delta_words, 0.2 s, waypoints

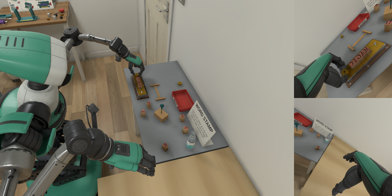R -54 539 243, 0 100 0, 100 0 10, 96, tips 15 -12 123, 21 106 124, 4 106 125, -13 107 122, -28 104 102. L -75 720 905, -1 100 0, -100 -1 -3, 18, tips 14 -31 124, 24 -64 125, 6 -63 124, -10 -40 59, -21 -41 54. Camera 765, -1 72 69, 100 1 0

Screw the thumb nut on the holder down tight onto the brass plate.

R near 1 L up 1 near 1 cw 23 tipright 1 close 15t501487496i499507498m499505498r500499499l500500499
